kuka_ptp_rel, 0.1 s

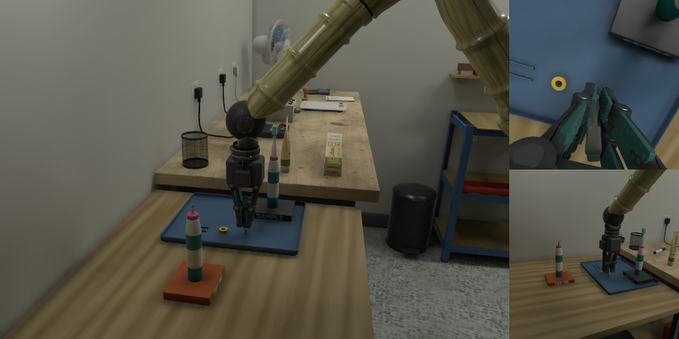R joints 146 6 -4 103 -4 -43 100, 740 -298 53, 0 0 -100, -97 23 0, 7. Torso joints 505. Camera 793 611 514, -8 -93 -35, -100 8 1

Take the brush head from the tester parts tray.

PTP_REL {A1 0.85, A2 0.09, A3 1.61, A4 -1.16, A5 -1.13, A6 -1.95, A7 -3.17}
GRIP(0.0)
